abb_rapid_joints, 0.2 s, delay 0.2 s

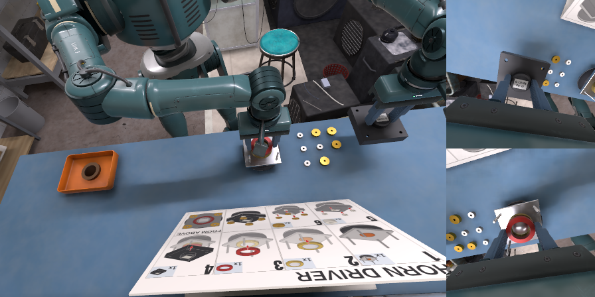R joints 93 -4 -97 67 -85 85 -88, 477 86 73, 1 -1 -100, -36 -93 1, 57. L joints 88 44 -77 65 84 -100 0, 571 342 130, -1 0 -100, -35 -94 0, 41. Torso joints 379. Base. Camera 705 -56 587, -45 8 -89, 41 90 -13
T_ROB_R: MoveAbsJ [93.2,-4.0,-97.3,67.2,-84.6,84.7,-88.5], vmax, fine, tool0;
T_ROB_R: g_MoveTo 56.7;
T_ROB_L: MoveAbsJ [88.1,43.6,-77.4,65.1,83.9,-100.0,0.4], vmax, fine, tool0;
T_ROB_L: g_MoveTo 40.7;
Set_torso [378.5];
Set_base [0.0,0.0,0.0];

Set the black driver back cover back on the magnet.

T_ROB_R: MoveAbsJ [92.3,-4.1,-97.9,67.0,-85.2,83.9,-88.5], vmax, fine, tool0;
T_ROB_R: g_MoveTo 47.0;
T_ROB_L: MoveAbsJ [88.1,43.5,-77.4,65.0,83.9,-100.0,0.3], vmax, fine, tool0;
T_ROB_L: g_MoveTo 25.0;
Set_base [-0.1,0.0,0.0];
